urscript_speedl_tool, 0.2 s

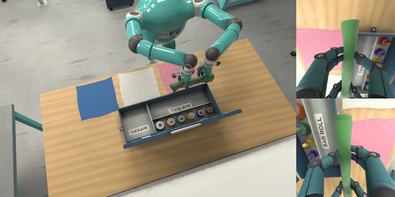R 192 1030 538, -1 100 0, -28 -1 96, 15, tips 0 -18 144, 12 14 146, -12 14 145. L 313 1031 577, 1 100 -1, 27 -1 -96, 15, tips 0 24 144, 12 -8 146, -12 -7 146. Base. Camera 1180, -2 92 39, 100 2 0

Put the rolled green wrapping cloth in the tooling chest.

speedl(in_tool([0.000, 0.000, 0.000, 0.00, 0.00, 0.00]), a=5) # right
rq_move(255) # right
set_thumb([0.000, 0.000, 0.000]) # right
set_index([0.000, 0.000, 0.000]) # right
set_middle([0.000, 0.000, 0.000]) # right
speedl(in_tool([0.000, 0.000, 0.000, 0.00, 0.00, 0.00]), a=5) # left
rq_move(255) # left
set_thumb([0.000, 0.000, 0.000]) # left
set_index([0.000, 0.000, 0.000]) # left
set_middle([0.000, 0.000, 0.000]) # left
set_base([0.022, -0.039, 0.00])
